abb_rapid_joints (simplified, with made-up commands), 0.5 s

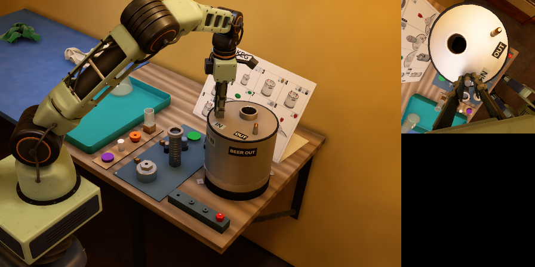R joints 50 41 53 89 -33 66 -125, 549 -135 1045, 2 2 -100, -72 -69 -3, 23. Torso joints 399. Base. Camera -428 -765 1813, 65 46 -60, 60 -79 5
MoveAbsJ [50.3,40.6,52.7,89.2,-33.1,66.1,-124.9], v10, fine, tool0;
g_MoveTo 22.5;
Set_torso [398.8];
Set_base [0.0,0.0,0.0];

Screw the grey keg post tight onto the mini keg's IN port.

MoveAbsJ [43.4,35.6,41.3,89.9,-25.7,62.5,-77.8], v100, fine, tool0;
g_MoveTo 8.2;
Set_base [0.0,-0.1,0.0];
